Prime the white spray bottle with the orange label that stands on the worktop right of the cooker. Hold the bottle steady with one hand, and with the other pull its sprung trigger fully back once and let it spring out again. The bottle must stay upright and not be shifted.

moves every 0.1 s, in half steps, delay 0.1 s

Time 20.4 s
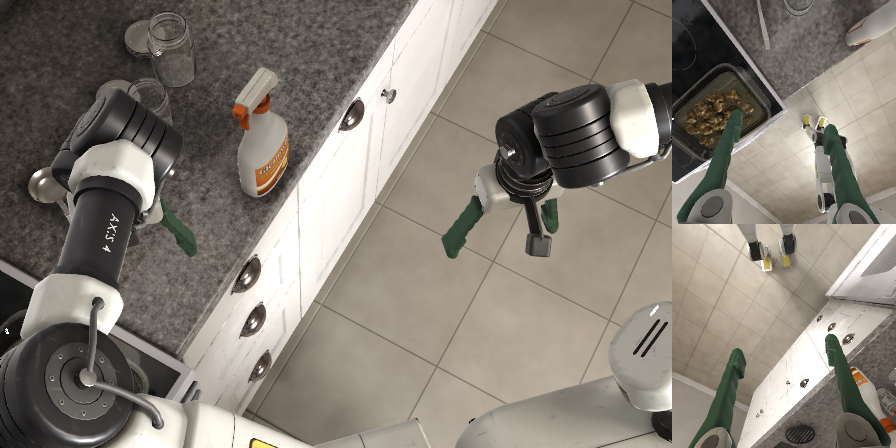C564 R559792395500600500404500474124e631693397 L441789385500600500596500526124e444696312

hold
R494502503498504502500 L501504504502502500500
R487502508495510507500 L504510509506504499500
R479504516490518512500 L507516515510506498500
R471506522487524517500 L508522521514508499500
R466508525485528519500 L511526524518510499500
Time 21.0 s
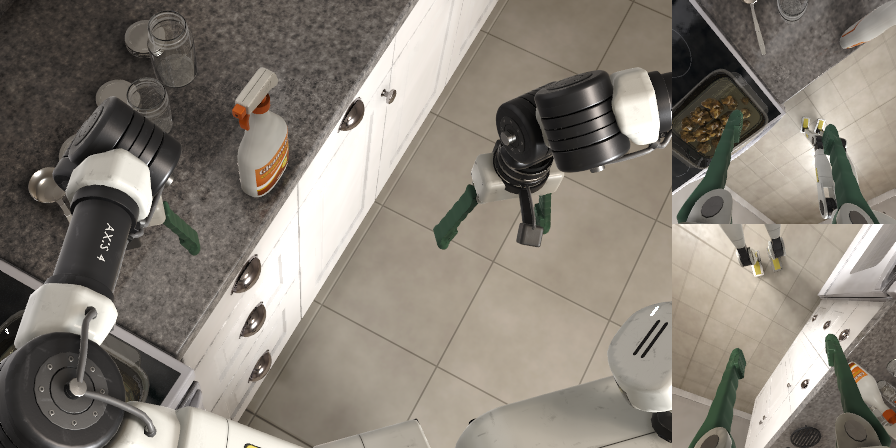C564 R556793397494600495402493483124e633696400 L442791387501600505597498523124e443697311

R464508527485530519500 L511528526518510497500
R464508525485530519500 L511526526518510497500
R464508525485528519500 L511526524518510499500
R464508527486528521500 L511526524518510499500
R466508525486530521500 L511526524518512497500
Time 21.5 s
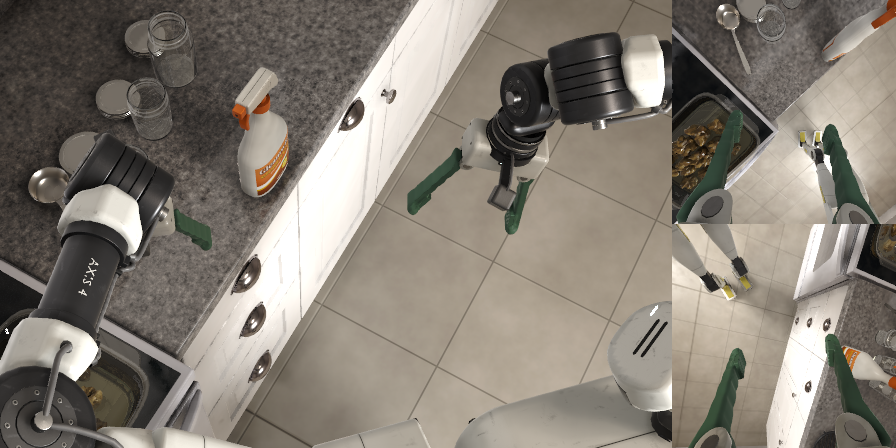C564 R546795404474596486404476512124e640707409 L445799394504598521599494513124e436704306

R466508527485530519500 L511526526518512497500
R464506527485530519500 L511526526518510499500
R462506525486530521500 L511526526518510499500
R464508525486528521500 L511524524518510497500
R464508525486528521500 L511524526518510497500
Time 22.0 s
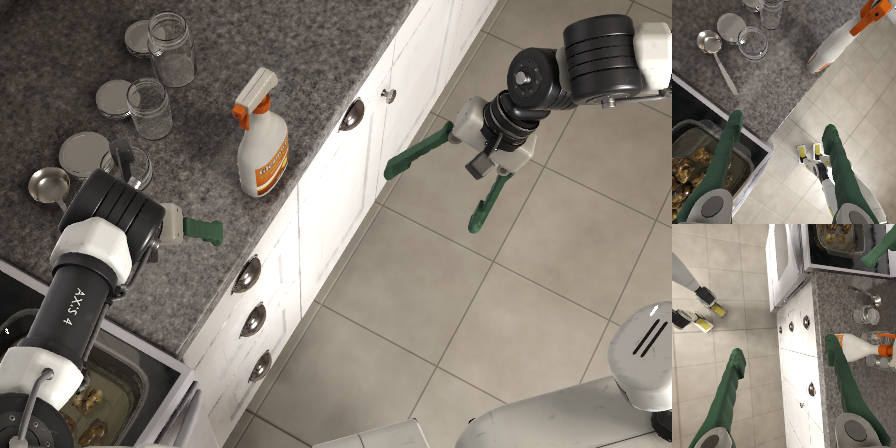C564 R536797411453587484417463542124e647720416 L448806401509593536600490501124e431713302

R464508527486530521500 L511524526518510499500
R464506527485530519500 L511524526518510499500
R464506527485530519500 L513524524518510497500
R464506525486530521500 L513524526518510497500
R464508525486528521500 L513524526518510499500
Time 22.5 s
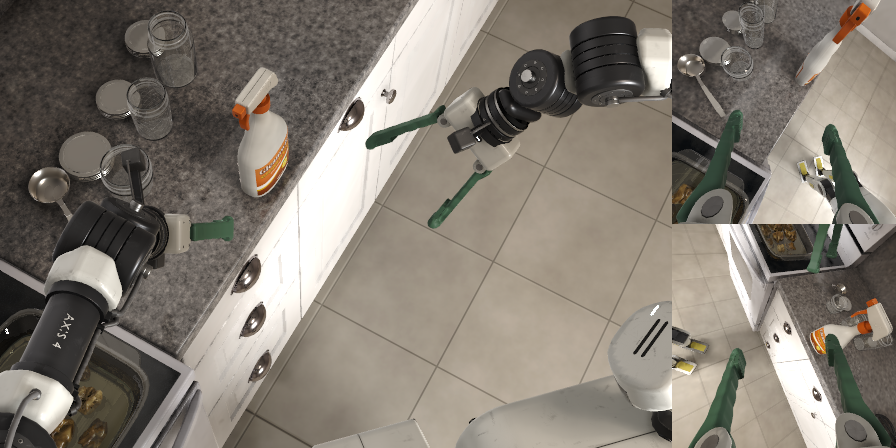C564 R527799419434574488440458568124e652734421 L451813408515586549599489490124e427721300

R465508529486528521500 L513522526520510498500
R464506527486530521500 L511522526520510498500
R464508525485530519500 L511522526518512497500
R464506525485530519500 L513522528518512497500
R464508527486530521500 L513522528518510497500
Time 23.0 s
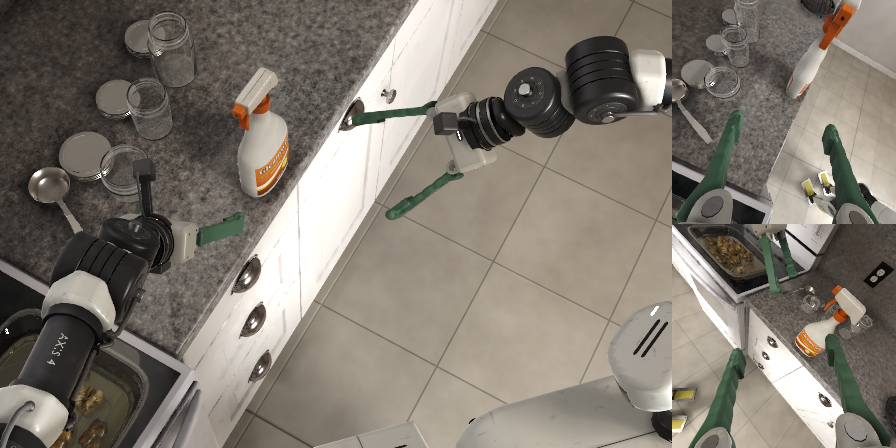C564 R517801426420560499468460586124e654749423 L454819416522577561597490478124e424729299

R464508527486530521500 L515522526518510499500
R464508527486530521500 L515520526518510499500
R464506525485530519500 L513520528518510497500
R466508525485528519500 L513520528518510497500
R464508525486528521500 L515520528518510499500
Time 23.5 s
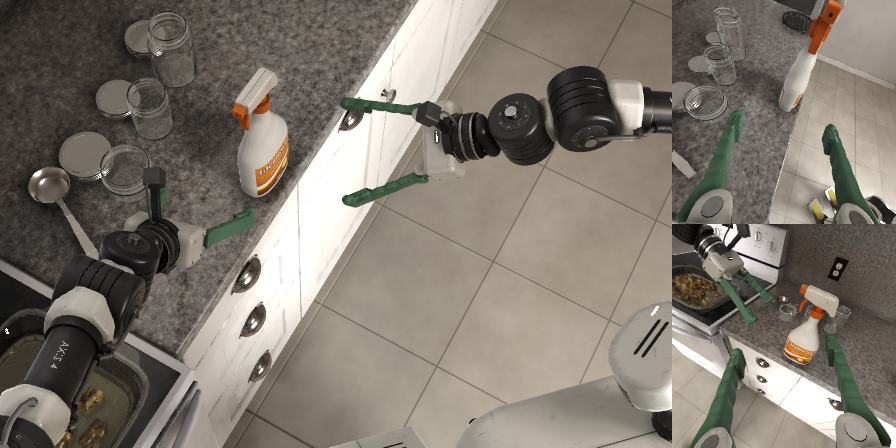C564 R507803433412546515500470596124e652763423 L458824423530566569594492468124e423736302

R464510525486530521500e476548490 L515518528518510499500
R466508525485530519500e471546489 L515516528518510497500
R466508525487530519500e467550486 L515516528518512497500
R466510523487530519500e462552483 L517518527518510499500
R468508522487528519500e462544483 L515514528518508499500
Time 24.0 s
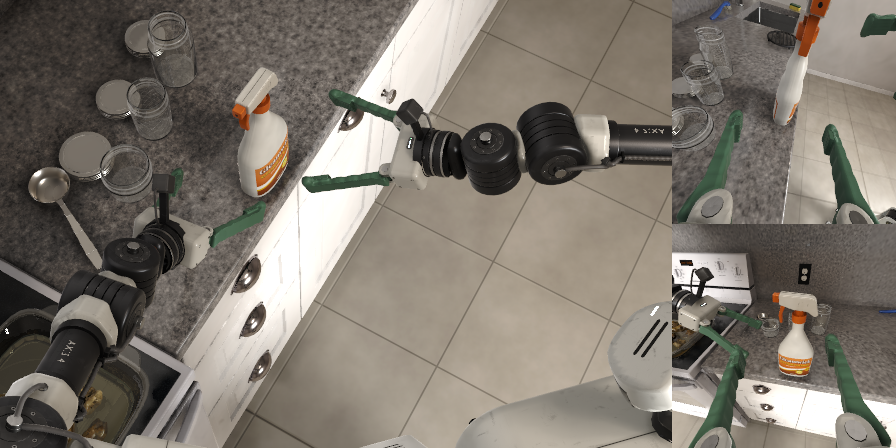C564 R498805440412533533530486594124e645776420 L463829431538553575590496457124e423743309

R473508519489524516500 L513512524516508497500
R478506514490520514500 L510510519512508498500
R483504509494514509500 L508506513508506499500
R491504506497508505500 L505504507506502499500
hold
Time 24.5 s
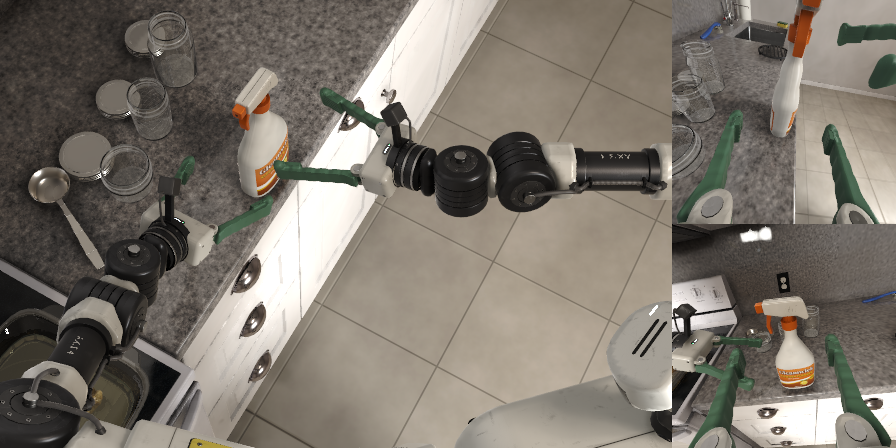C564 R492807444415527546548500588124e636785416 L466832436544544578587500451124e424749316

R500500500500502502500
hold
R500500500
hold
L500500500
R498500502 L503502504
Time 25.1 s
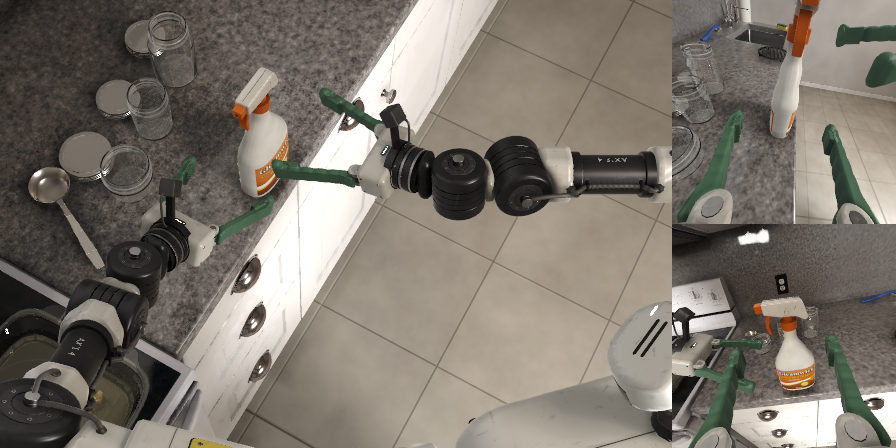C564 R491807444416526547549500587124e635786415 L466832436544544579587500451124e424749316

R485504509 L510508519
R466508516500500500464 L519518537500500500460
R448514528 L531530557500500500460
R439518534 L537538568500498500460e537516589
R441516531 L537536566e540516584
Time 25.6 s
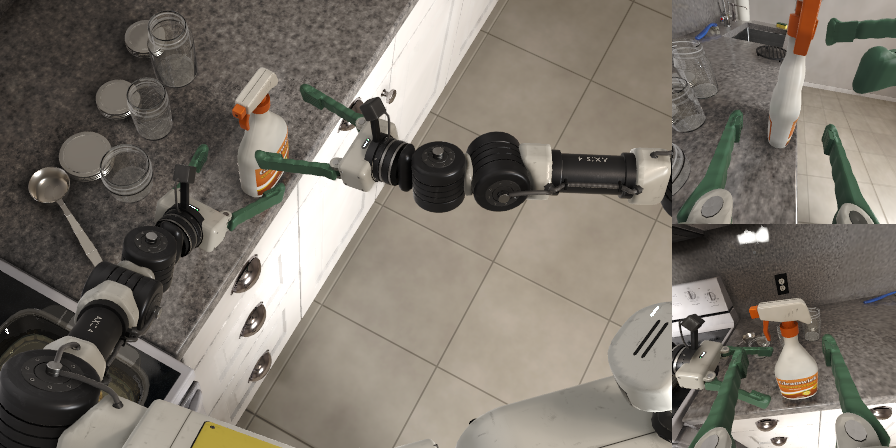C564 R483809449416526547549500587109e629786414 L471837445544543579587500451120e427752325

R452512527 L531528555500498502468
R465508519500500500500 L523522538
R476508511 L515516526500500500500
R487502507 L507508515
hold
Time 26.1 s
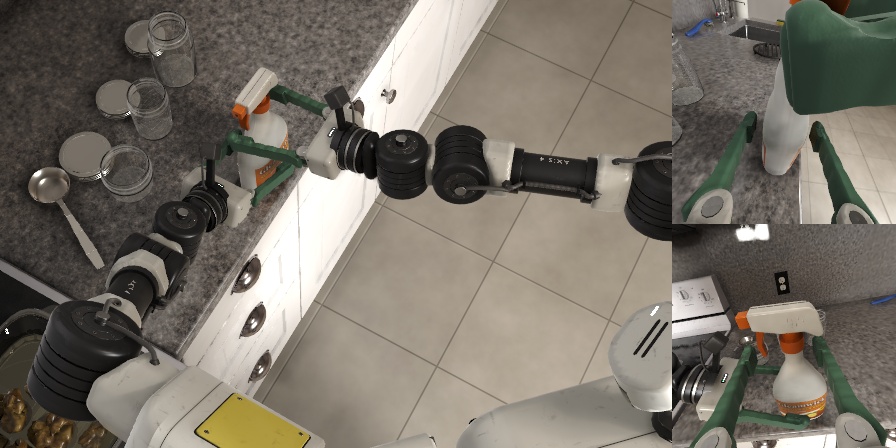C564 R473812454416526547549500587088e615785408 L478843457544544579587500451084e436757340

hold
hold
hold
hold
R500502500500500500480 L500500500500500500480
hold
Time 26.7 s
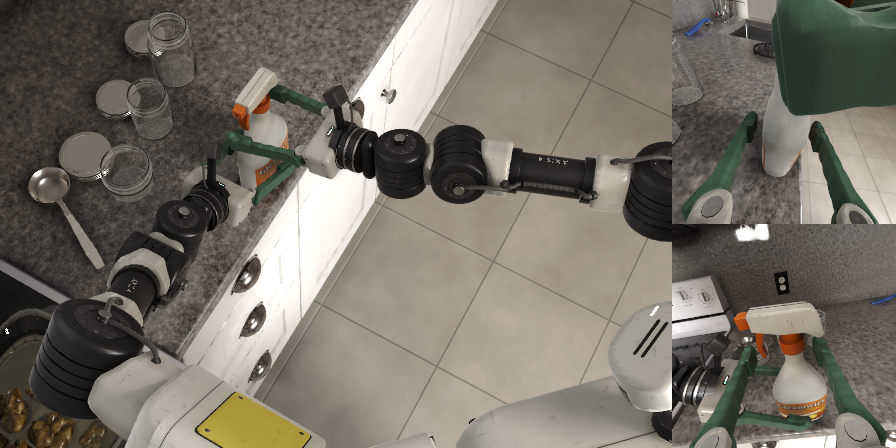C564 R473812455416526547549500587088e615784408 L478843457544544579587500452082e436757341

R498500498 L500498498500502500469
hold
hold
hold
R500500500500500500487
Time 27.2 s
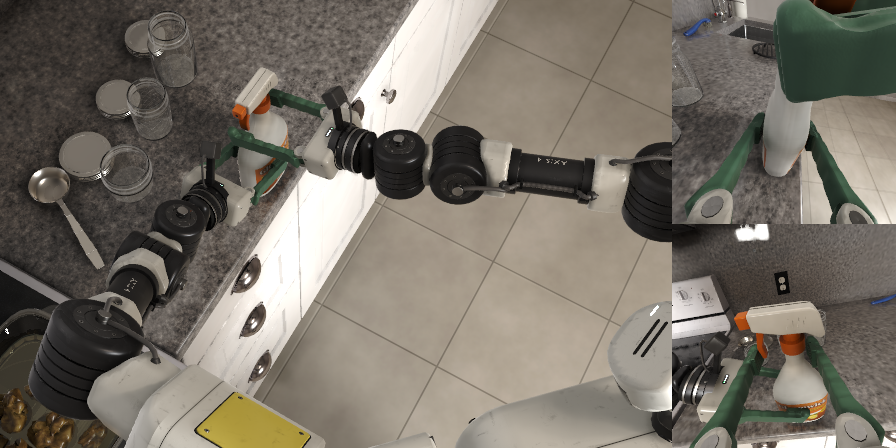C564 R472812454416526547549500587068e614785408 L478843457544544578587500451056e436757341

L500502500500500500494
hold
hold
R500500498500500500490
R500500500
